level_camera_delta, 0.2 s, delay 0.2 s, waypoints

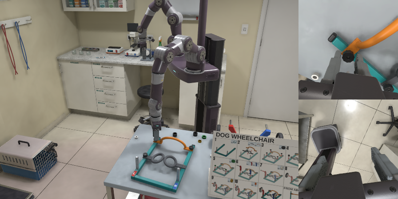R -65 563 1969, 0 100 0, -22 0 97, 94. L 19 842 1199, 0 100 1, 16 1 -99, 31. Base. Camera 898, -1 44 90, 100 2 0

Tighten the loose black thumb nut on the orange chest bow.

R500500500500500500500 L499506501500501500500 B500501500
